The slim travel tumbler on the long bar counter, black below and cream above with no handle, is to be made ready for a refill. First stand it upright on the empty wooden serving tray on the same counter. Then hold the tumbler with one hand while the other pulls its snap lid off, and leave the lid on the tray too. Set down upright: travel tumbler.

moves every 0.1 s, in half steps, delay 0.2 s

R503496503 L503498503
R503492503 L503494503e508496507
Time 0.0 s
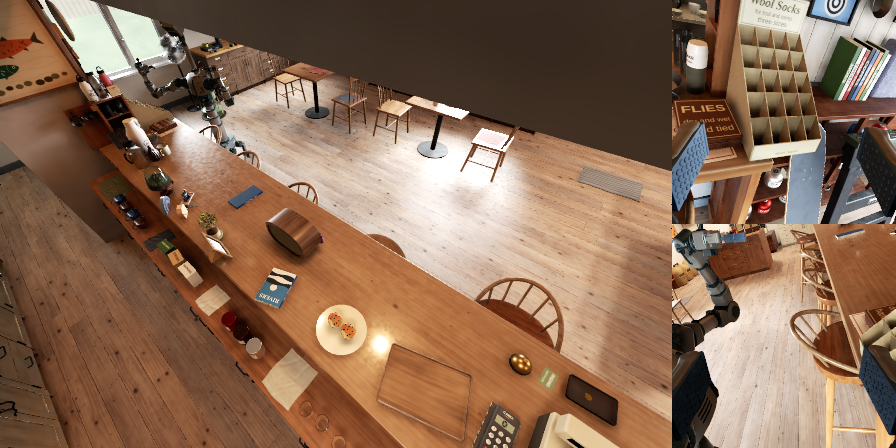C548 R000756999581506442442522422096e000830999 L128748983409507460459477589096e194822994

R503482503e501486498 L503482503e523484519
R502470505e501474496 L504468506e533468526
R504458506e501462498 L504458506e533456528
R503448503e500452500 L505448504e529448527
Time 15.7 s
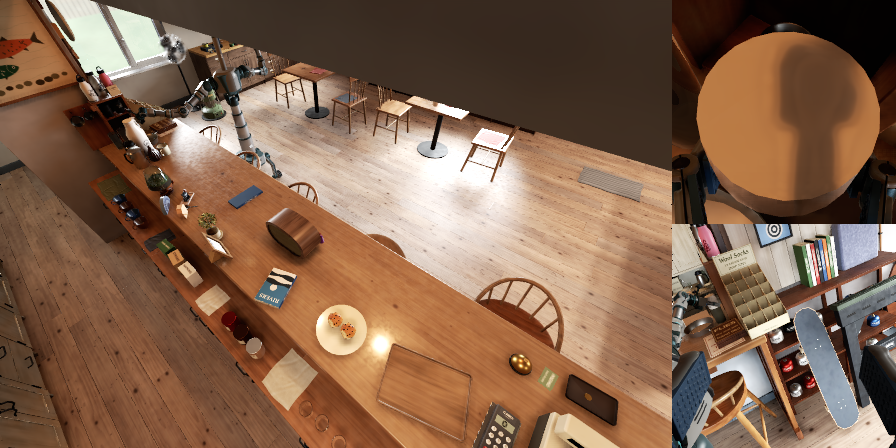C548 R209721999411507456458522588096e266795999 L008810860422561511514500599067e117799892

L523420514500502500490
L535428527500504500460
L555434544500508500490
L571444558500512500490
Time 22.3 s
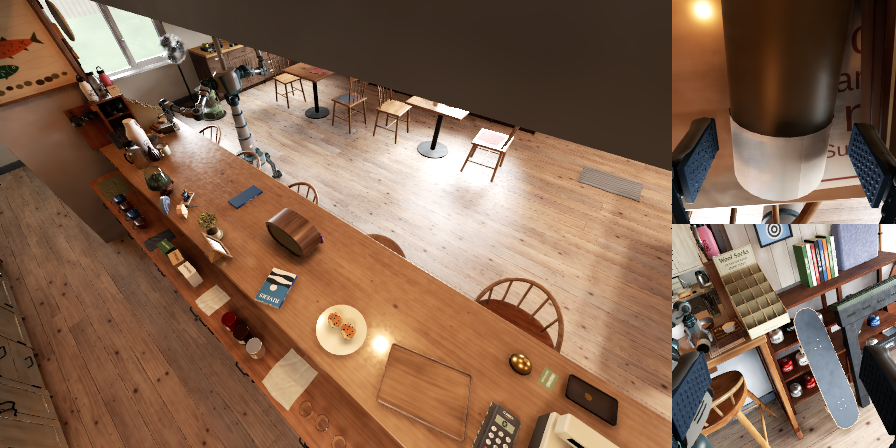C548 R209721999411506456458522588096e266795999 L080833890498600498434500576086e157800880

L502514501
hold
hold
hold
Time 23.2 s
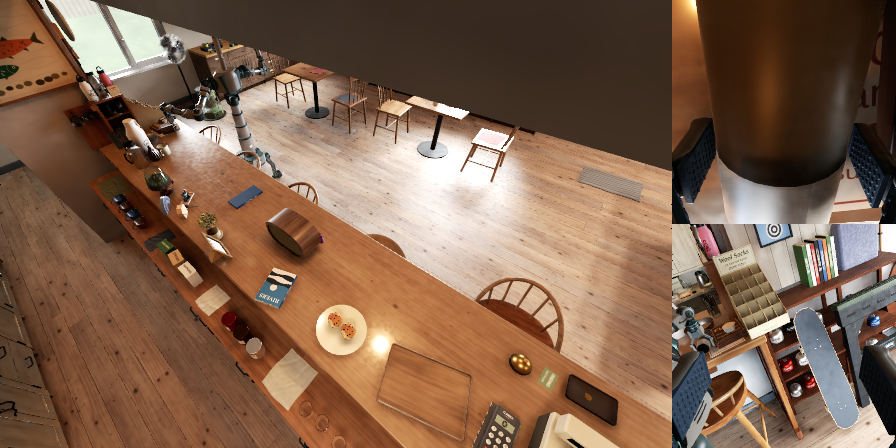C548 R209721999411506456458522588096e266795999 L080840890500600500434500575086e157802880

L502496501500500500460
L500496500500500500490
L500494500500500500490
L502474501500500500490
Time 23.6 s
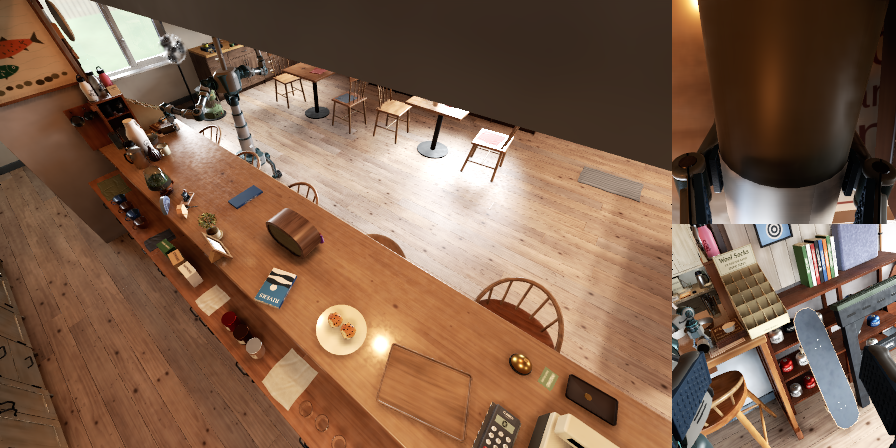C548 R209721999411506456458522588096e266795999 L080840890501600500434500575062e157802880

L503450499
L501436498499500502500
L499434497
L495444496498504506500
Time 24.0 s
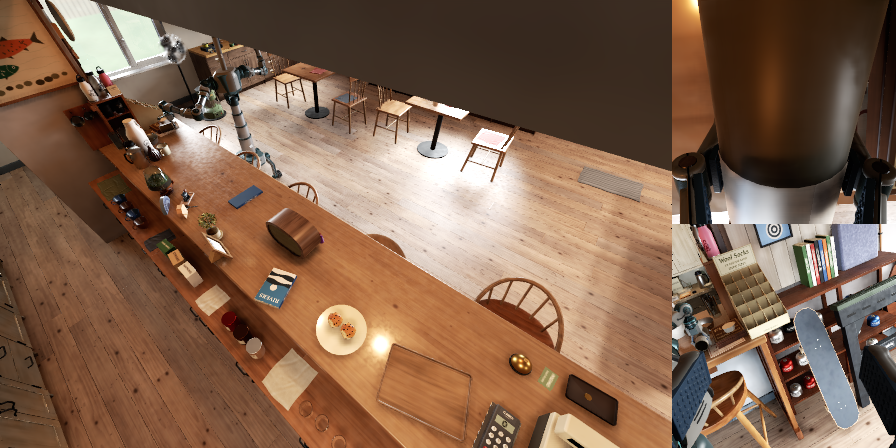C548 R209721999411506456458522588096e266795999 L080833889500600500434500575062e156801880

L492458493496510511500
L492470493494514519500
L494476494492518523500
L494478494492520525500
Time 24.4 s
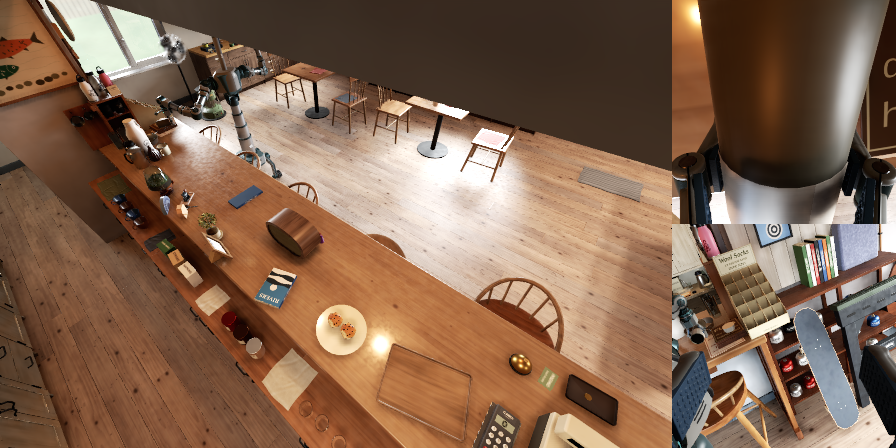C548 R209721999411506456458522588096e266795999 L078823888494600499438497579062e154798879

L492478493493520525500
L491480490494518523500
L491480490492518523500
L490480492492520525500
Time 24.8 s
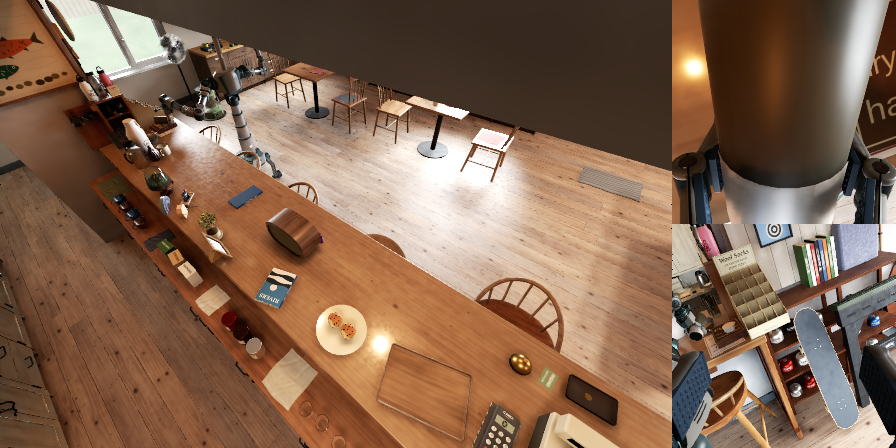C548 R209721999411506456458522588096e266795999 L076819887476597496452492587062e160800880

L492480493493520525500e521530513
L491478490493518525500e512542519
L491480490492518525500e512536519
L490480492492520523500
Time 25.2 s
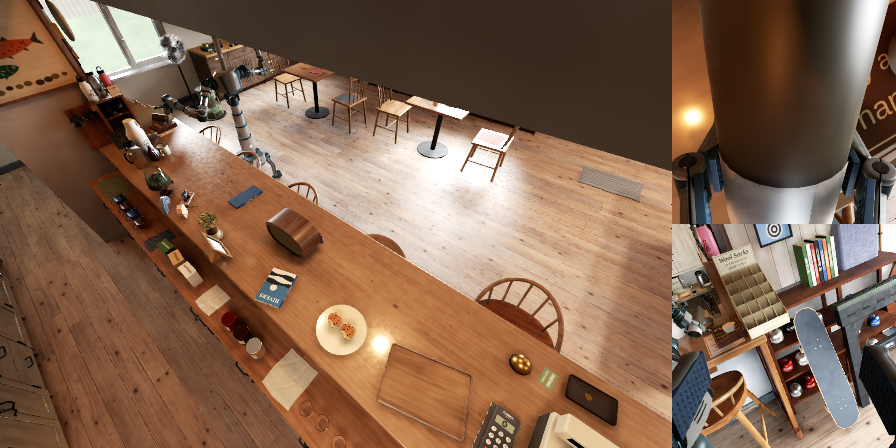C548 R209721999411507456458522588096e266795999 L074815885461592495465490593062e165805881

L490480492494520523500
L491480490493518525500
L491478490493518525500
L490478492493518525500
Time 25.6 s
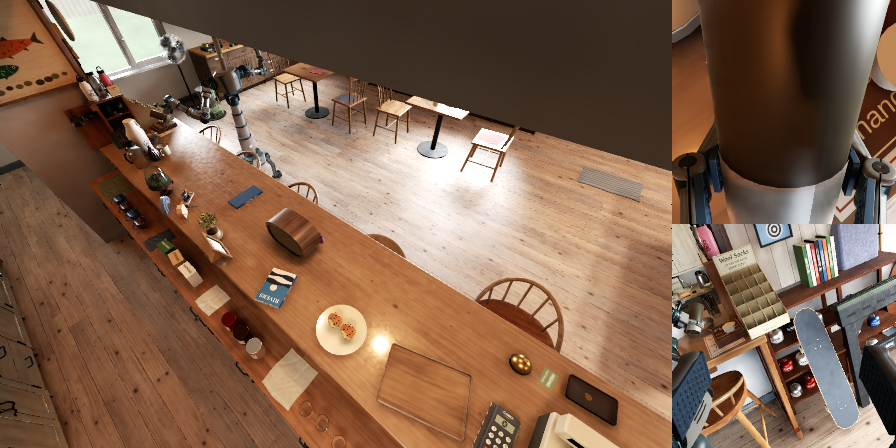C548 R209721999411506456458522588096e266795999 L071811883443582498483490598062e168811885

L490480492493518525500
L492480493492520525500
L492480493492520523500
L492480491495516521500
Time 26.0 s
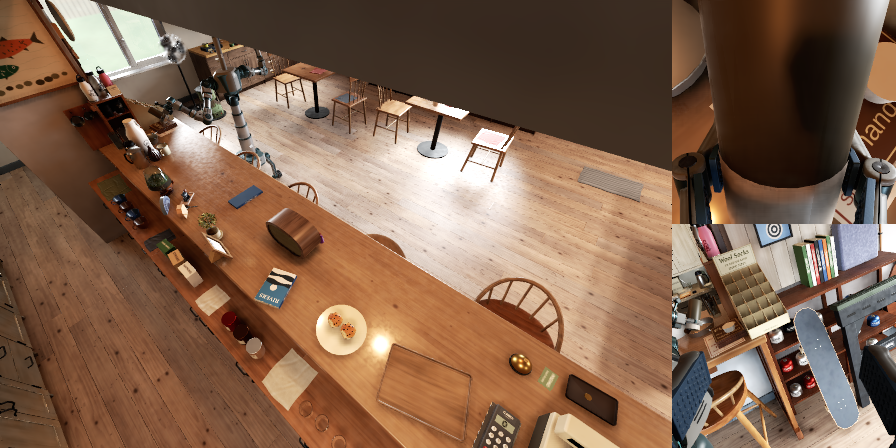C548 R209721999411506456458522588096e266795999 L069807881429570503499494600062e171816888

L492482493495514520500
L495488496495510513500
L499492497497504508500
hold
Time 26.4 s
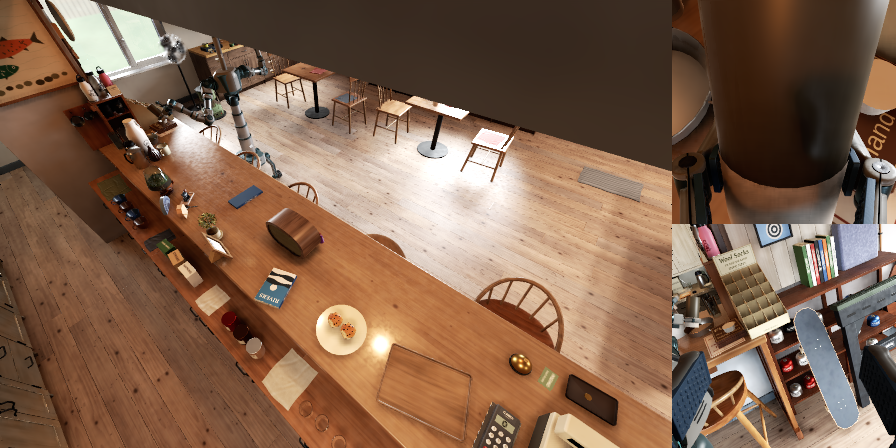C548 R209721999411506456458522588096e266795999 L067804879420559510512499599062e172820891

hold
hold
hold
L489498502502506505500
L477500507505512510500
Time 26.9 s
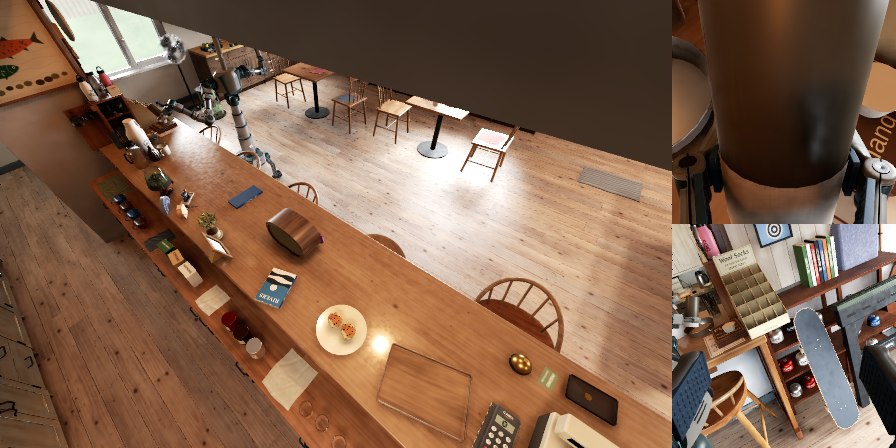C548 R209721999411506456458522588096e266795999 L067804879419557510512500599062e172820891

L463500509506518515500
L454502510507522517500
L449502512508524520500
L447502512508524520500
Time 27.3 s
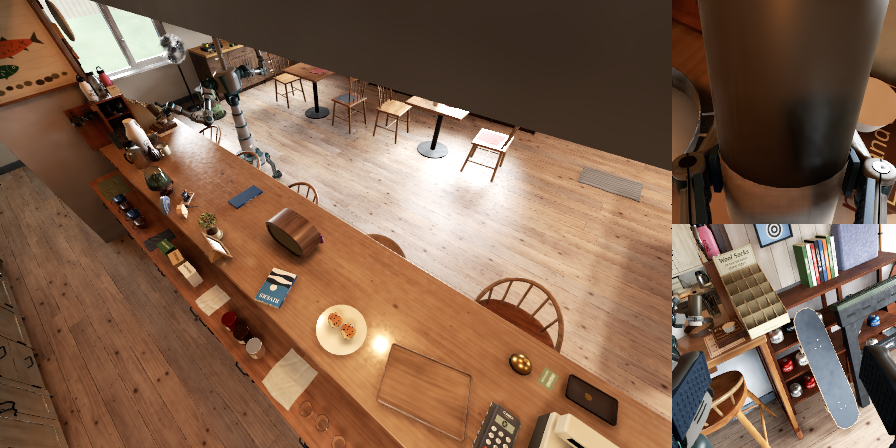C548 R209721999411506456458522588096e266795999 L060804881416550521523498597062e168822892

L447502513508524520500
L449504512508524520500
L449502512508524520500
L449502512508524520500
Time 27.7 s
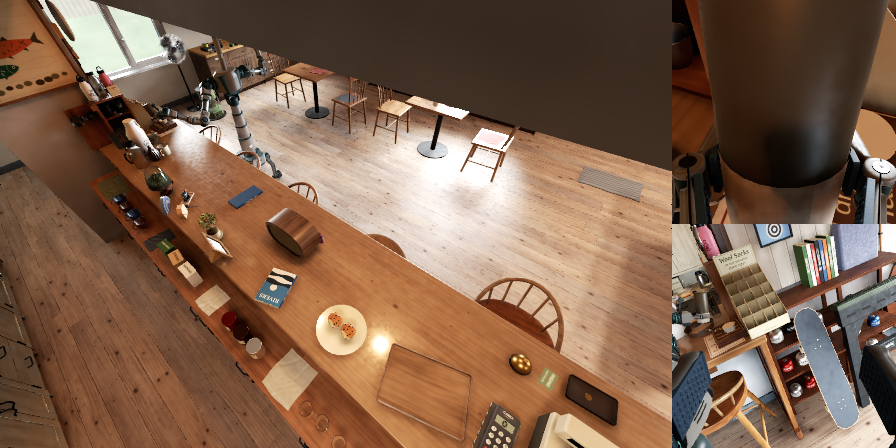C548 R209721999411506456458522588096e266795999 L048806884416536540542497591062e158824894

L454500512507522517500
L463500509506518515500
L477500507505512510500
L486498504504508508500
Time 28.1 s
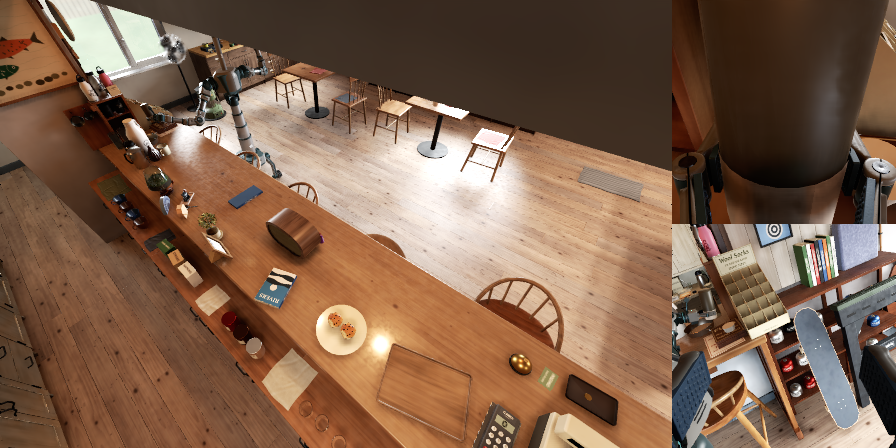C548 R209721999411506456458522588096e266795999 L037807886421521557558499581062e144824896

L495496502
hold
hold
hold
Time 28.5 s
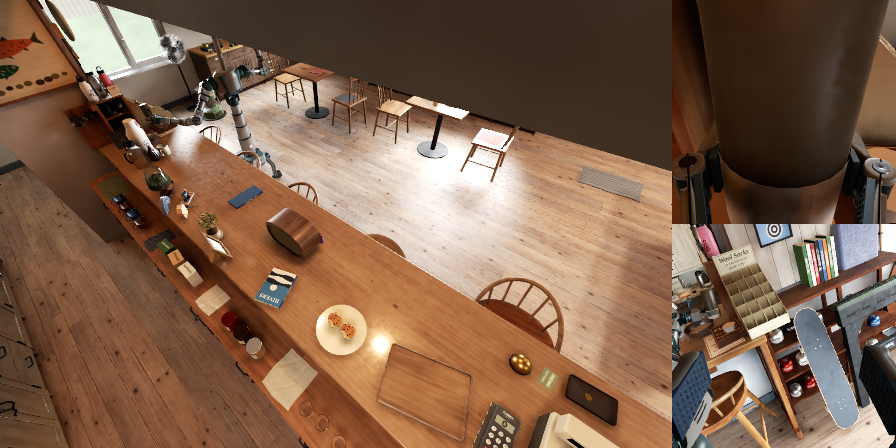C548 R209721999411507456458522588096e266795999 L034808887423517561562500578062e139823896

hold
hold
L506494500
hold
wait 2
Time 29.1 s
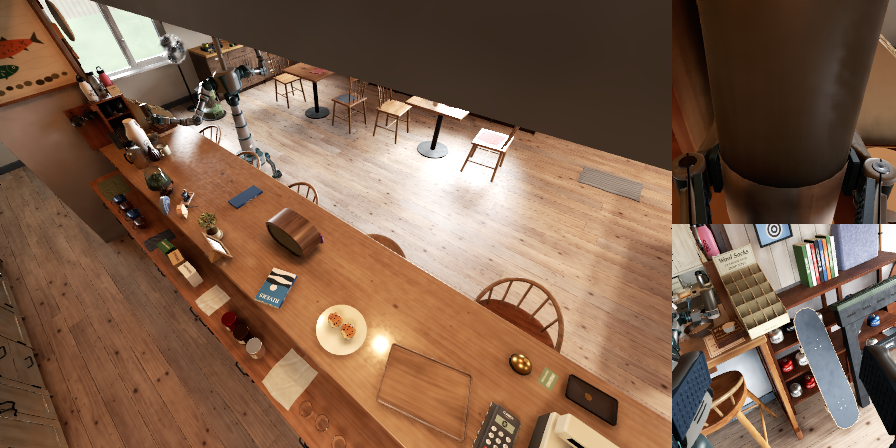C548 R209721999411507456458522588096e266795999 L034807887423517561562500578062e139823896

Le508492490
Le524478474
Le534466463
L506496500500500500500e534460461
Le531456464
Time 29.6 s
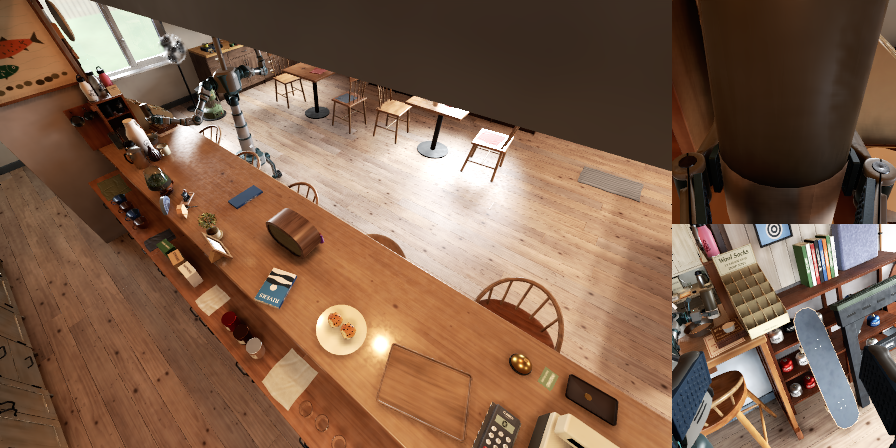C548 R209721999411507456458522588096e266795999 L034807887423517561562500578062e141821894

Le526454467
Le524452468
Le520450471
Le515448474
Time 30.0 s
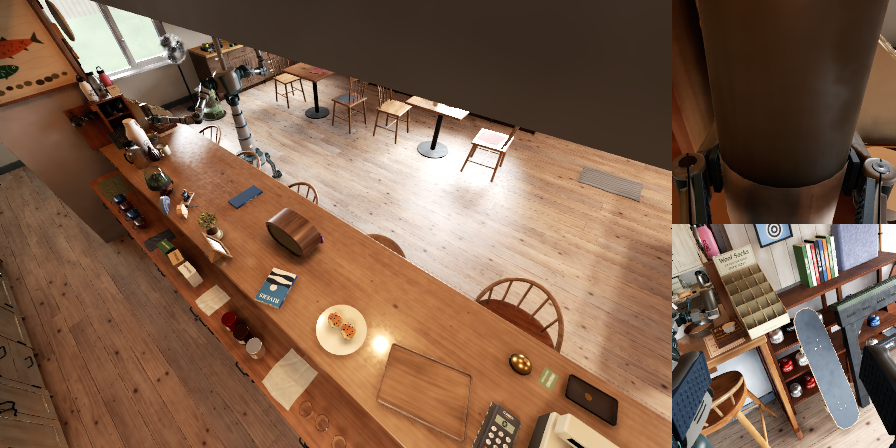C548 R209721999411506456458522588096e266795999 L034807887423517561562500578062e148811886

Le512450477
hold
Le502486494
hold
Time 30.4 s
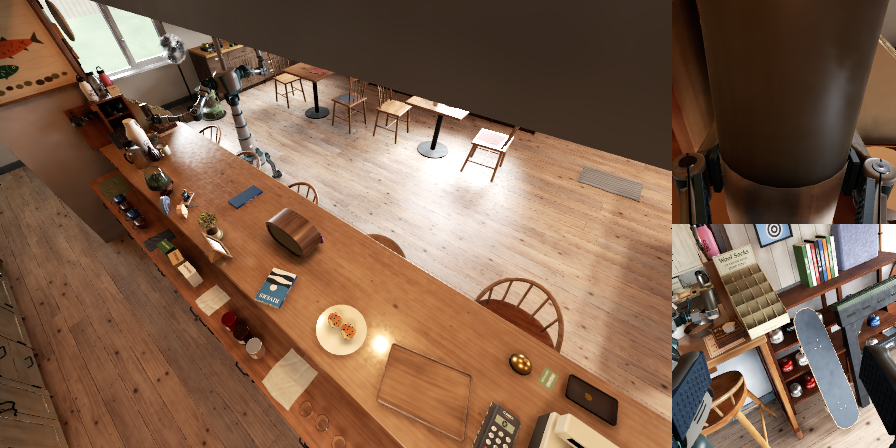C548 R209721999411507456458522588096e266795999 L034807887423517562562500578062e152800880

R504498501
L503496499
L503496503
L508498526503500503500e512524508
L514502551506498506500e524556521
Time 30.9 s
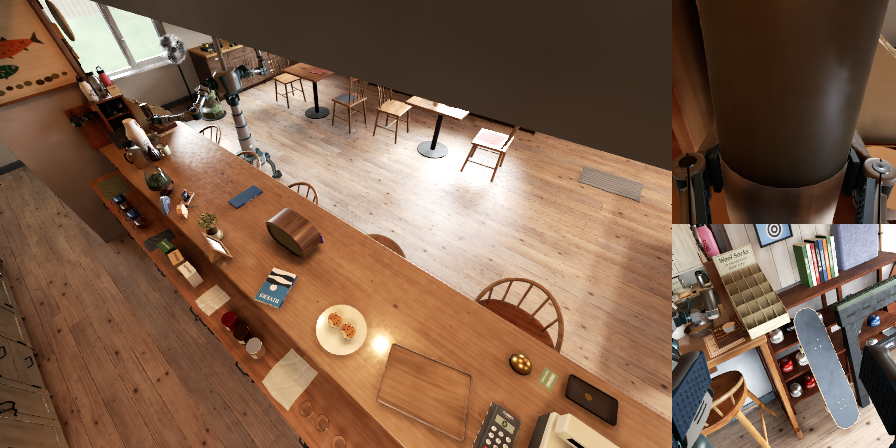C548 R209721999411507456458522588096e266795999 L034807887423517562562500578062e152798879

L520504577509498511500e531576532
L523506593510500514500
L523506586510500514500
L522508567508502509500
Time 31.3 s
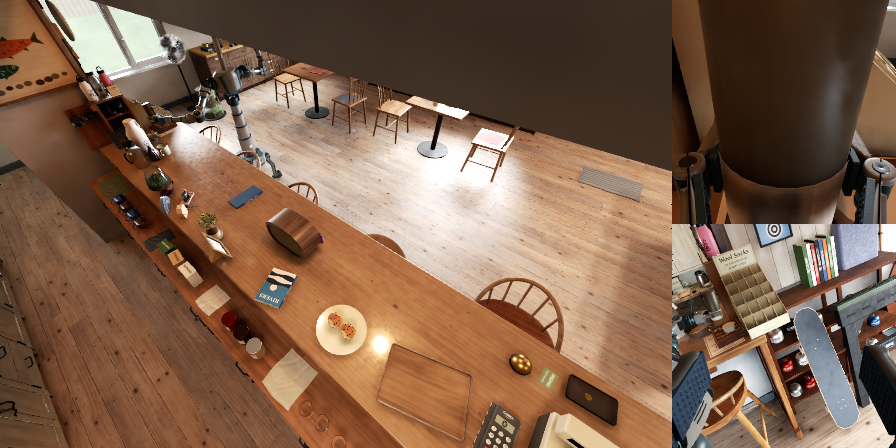C548 R209721999411507456458522588096e266795999 L036809897422511561561500579062e157808883

L519514543504502506500
L518518527
L513512513
L505502504
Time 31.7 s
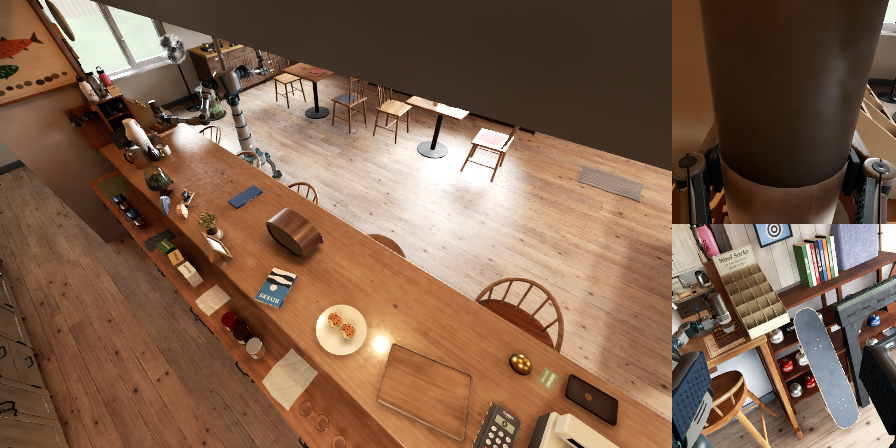C548 R209721999411507456458522588096e266795999 L041812912421502561561500579062e163818889

hold
hold
hold
hold
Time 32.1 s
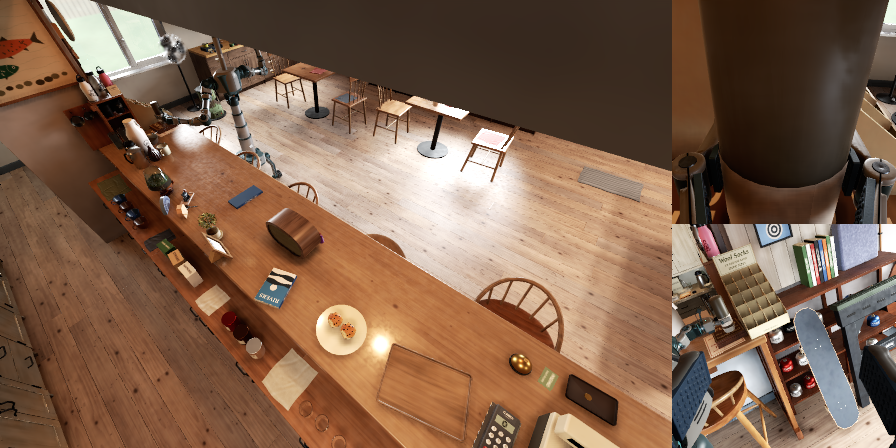C548 R209721999411506456458522588096e266795999 L042813914421501562562500579062e164819890

hold
L503498499
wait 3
L500498500
L501502503
L501504503
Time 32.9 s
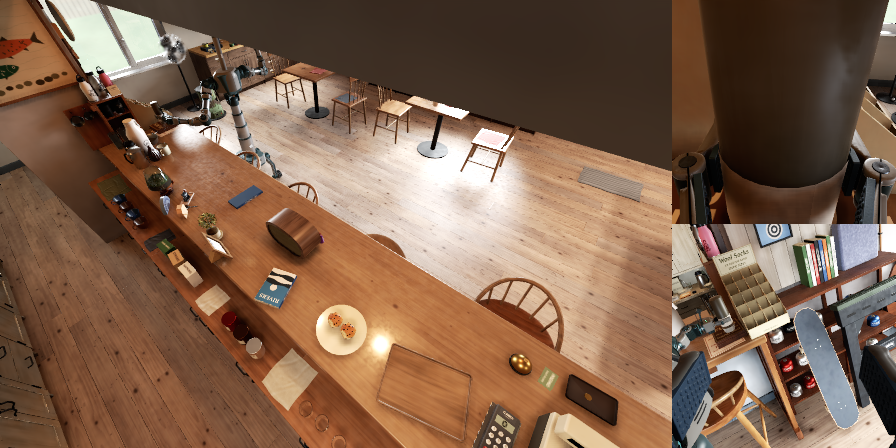C548 R209721999411506456458522588096e266795999 L042814913421501562562500579062e164819890

L502504501
L502504501
L502506501
L502506501
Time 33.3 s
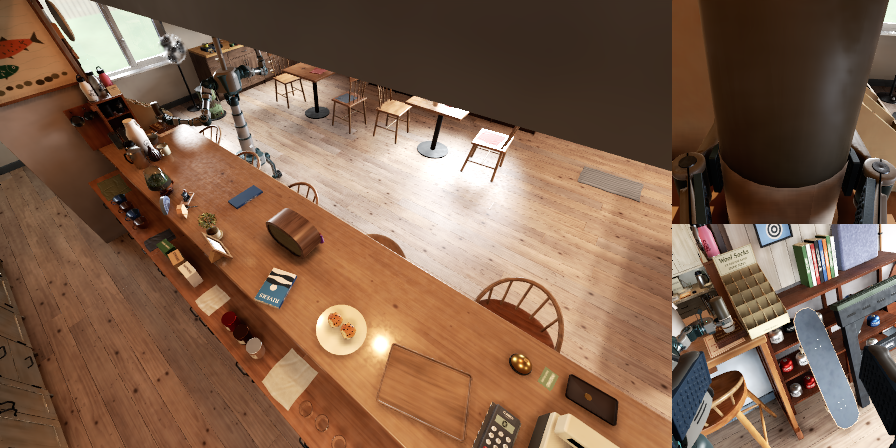C548 R209721999411506456458522588096e266795999 L042815914421501562562500579062e164820890

L502506501
L502506501
L502510501
L503512499
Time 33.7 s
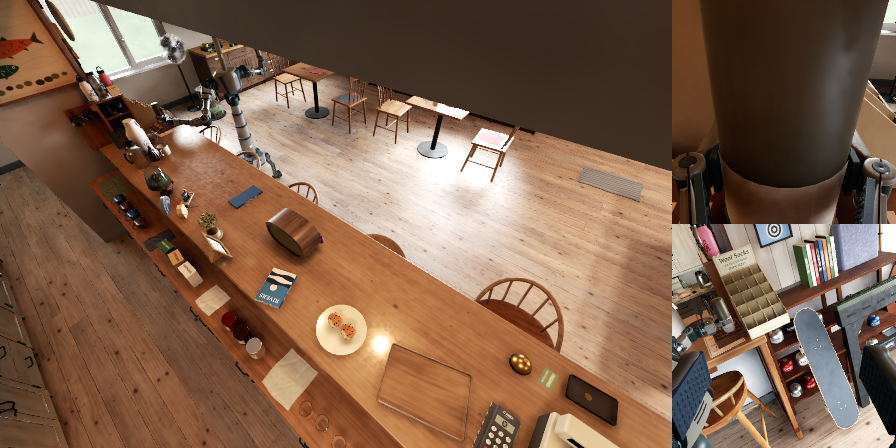C548 R209721999411506456458522588096e266795999 L042817914421501562562500579062e164821891

L503516499
L503518499
L501498498
hold
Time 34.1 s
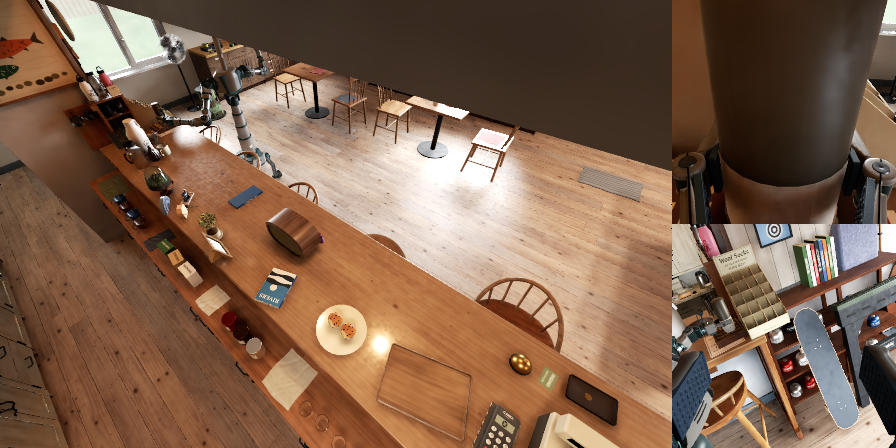C548 R210721999411506456458522588096e266795999 L042817914421501562562501579062e163822891

hold
hold
hold
hold
L503472499
